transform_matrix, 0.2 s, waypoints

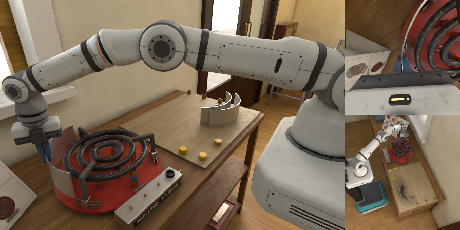R 704 392 125, 0 0 -100, -48 -88 0, 3. Base. Camera 96 593 535, 52 -72 -46, -81 -59 0
matrix: 0.878 -0.478 0.003 0.704 -0.478 -0.878 -0.001 0.392 0.003 0.000 -1.000 0.125; gripper: 0.003
base: 0.000 0.000 0.000

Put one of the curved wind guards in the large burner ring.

matrix: 0.878 -0.478 0.002 0.700 -0.478 -0.878 -0.003 0.387 0.003 0.002 -1.000 0.126; gripper: 0.000
